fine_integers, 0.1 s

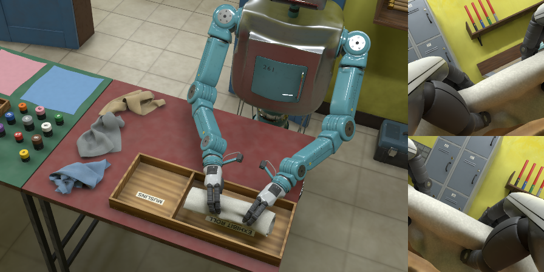R 758 -66 854, 61 34 -72, 77 -4 63, 16, tips 15 32 124, 21 62 125, 4 63 125. L 762 32 855, 57 -41 -72, -77 4 -63, 15, tips 15 -35 123, 20 -64 125, 4 -65 125. Base. Camera 1609 76 2025, -69 -17 -70, -29 95 6
75796,-6579,85450,18376,19923,10437,1569,1506,3215,12352,2068,6231,12481,422,6336,12471,76226,3249,85470,-17438,21199,-10802,1512,1524,-3459,12307,2048,-6423,12491,406,-6518,12455,0,0,0

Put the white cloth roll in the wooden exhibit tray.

75683,-6585,84490,18299,19888,10425,120,1638,4454,11944,2025,5430,12221,451,6038,12301,76056,3252,84376,-17409,21145,-10907,1,1636,-4549,11977,2048,-5567,12254,417,-6255,12356,11,9,0
